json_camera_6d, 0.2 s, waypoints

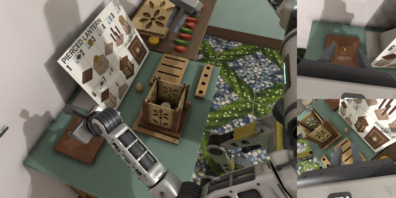R 91 -276 839, -48 80 36, -65 -60 46, 26. L -234 91 735, -61 15 78, 48 -71 51, 61. Base. Camera 746, -2 -60 -80
{"right": {"position": [0.091, -0.276, 0.839], "rotation": [-0.583, 0.010, -0.813, -0.653, -0.602, 0.460], "gripper": 0.026}, "left": {"position": [-0.234, 0.091, 0.735], "rotation": [-0.632, -0.689, -0.355, 0.483, -0.709, 0.514], "gripper": 0.061}, "base": [0.000, 0.000, 0.000]}

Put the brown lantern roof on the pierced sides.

{"right": {"position": [0.091, -0.276, 0.839], "rotation": [-0.579, 0.013, -0.815, -0.657, -0.600, 0.456], "gripper": 0.026}, "left": {"position": [-0.244, 0.103, 0.751], "rotation": [-0.631, -0.691, -0.353, 0.488, -0.707, 0.512], "gripper": 0.061}, "base": [0.000, 0.000, 0.000]}
